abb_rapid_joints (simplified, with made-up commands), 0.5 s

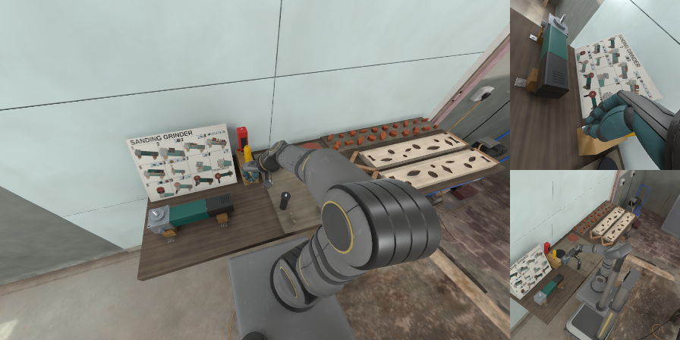R joints -12 -8 -18 133 46 35 -88, 406 46 149, 7 -4 -100, 70 72 2, 1, tips 12 31 105, 18 45 105, 3 45 106. Torso joints 586. Base. Camera 14 138 675, 63 -17 -76, -27 -96 0
MoveAbsJ [-11.8,-7.9,-17.7,133.5,45.8,34.9,-87.5], v10, fine, tool0;
g_MoveTo 1.0;
Set_thumb [11.8,31.5,104.7];
Set_index [18.0,44.8,104.7];
Set_middle [3.2,45.2,105.7];
Set_torso [586.2];
Set_base [0.0,0.0,0.0];

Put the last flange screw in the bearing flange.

MoveAbsJ [-18.0,-7.7,5.2,128.8,28.2,24.2,-46.1], v300, fine, tool0;
g_MoveTo 0.0;
Set_thumb [12.8,36.5,103.7];
Set_index [17.0,43.8,104.7];
Set_middle [3.4,42.6,104.6];
Set_base [-0.1,0.1,0.0];
